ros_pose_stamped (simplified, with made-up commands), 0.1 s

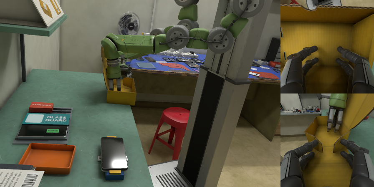R 365 -276 871, 33 90 -30, 94 -34 1, 58, tips 19 -30 143, 18 43 149, -18 46 147, -18 -46 146. L 449 -119 861, -17 6 -98, 34 94 0, 51, tips 19 33 146, 18 -34 147, -18 -33 146, -18 33 146. Base. Camera 869 925 1336, -44 -82 -38, -90 42 13
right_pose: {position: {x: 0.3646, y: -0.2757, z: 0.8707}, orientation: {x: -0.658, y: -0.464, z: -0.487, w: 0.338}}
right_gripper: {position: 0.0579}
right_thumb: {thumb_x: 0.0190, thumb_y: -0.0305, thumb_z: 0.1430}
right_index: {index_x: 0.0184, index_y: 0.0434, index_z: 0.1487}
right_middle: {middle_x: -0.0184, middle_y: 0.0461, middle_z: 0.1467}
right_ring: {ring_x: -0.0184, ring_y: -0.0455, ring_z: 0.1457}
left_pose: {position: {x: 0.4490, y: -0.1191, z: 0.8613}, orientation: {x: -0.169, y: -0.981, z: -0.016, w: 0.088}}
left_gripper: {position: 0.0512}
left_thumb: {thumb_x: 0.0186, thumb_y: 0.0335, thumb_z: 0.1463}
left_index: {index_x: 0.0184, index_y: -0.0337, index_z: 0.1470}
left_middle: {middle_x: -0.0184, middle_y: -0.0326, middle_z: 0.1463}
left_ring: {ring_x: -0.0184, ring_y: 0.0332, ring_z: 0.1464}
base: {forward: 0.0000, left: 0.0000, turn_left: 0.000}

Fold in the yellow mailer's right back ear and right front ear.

right_pose: {position: {x: 0.3659, y: -0.2757, z: 0.8699}, orientation: {x: -0.658, y: -0.464, z: -0.487, w: 0.339}}
right_gripper: {position: 0.0594}
right_thumb: {thumb_x: 0.0185, thumb_y: -0.0405, thumb_z: 0.1466}
right_index: {index_x: 0.0184, index_y: 0.0407, index_z: 0.1495}
right_middle: {middle_x: -0.0184, middle_y: 0.0468, middle_z: 0.1465}
right_ring: {ring_x: -0.0184, ring_y: -0.0456, ring_z: 0.1461}
left_pose: {position: {x: 0.4448, y: -0.1163, z: 0.8474}, orientation: {x: -0.172, y: -0.980, z: -0.018, w: 0.102}}
left_gripper: {position: 0.0511}
left_thumb: {thumb_x: 0.0186, thumb_y: 0.0337, thumb_z: 0.1462}
left_index: {index_x: 0.0184, index_y: -0.0334, index_z: 0.1469}
left_middle: {middle_x: -0.0184, middle_y: -0.0373, middle_z: 0.1484}
left_ring: {ring_x: -0.0184, ring_y: 0.0320, ring_z: 0.1476}
base: {forward: 0.0001, left: -0.0001, turn_left: 0.000}
